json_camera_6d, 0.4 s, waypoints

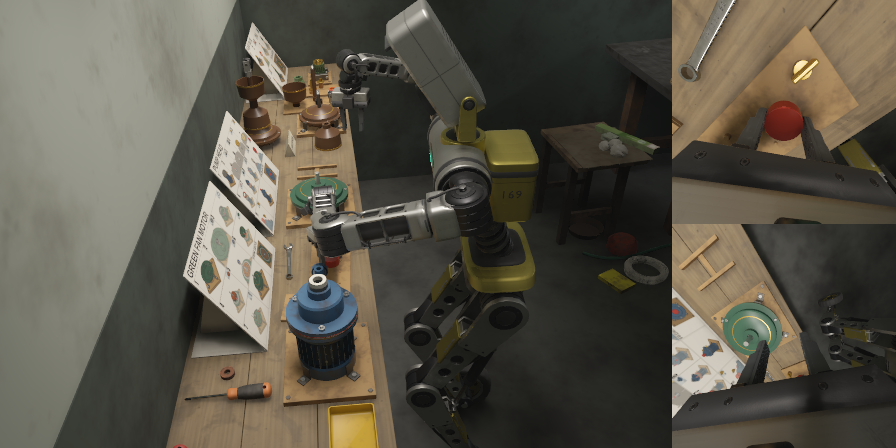R 54 -308 1802, 8 82 57, 96 9 -26, 44. L -16 98 1673, 8 82 57, 83 -37 41, 47. Base. Camera 1064, -8 -82 -57
{"right": {"position": [0.054, -0.308, 1.802], "rotation": [0.262, -0.569, 0.779, 0.961, 0.085, -0.261], "gripper": 0.044}, "left": {"position": [-0.016, 0.098, 1.673], "rotation": [-0.545, -0.441, 0.713, 0.834, -0.368, 0.410], "gripper": 0.047}, "base": [0.000, 0.000, 0.000]}

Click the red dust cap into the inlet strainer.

{"right": {"position": [0.054, -0.308, 1.802], "rotation": [0.262, -0.569, 0.779, 0.961, 0.085, -0.261], "gripper": 0.044}, "left": {"position": [-0.024, 0.051, 1.573], "rotation": [-0.546, -0.441, 0.712, 0.834, -0.369, 0.411], "gripper": 0.038}, "base": [0.000, 0.000, 0.000]}
